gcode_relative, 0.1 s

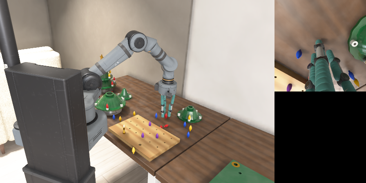R 499 -273 29, 0 0 -100, 88 -47 0, 29. Base. Camera -592 -502 664, 85 32 -41, 36 -93 1

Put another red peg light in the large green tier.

G91 G1 X-0.6 Y0.0 Z-1.4
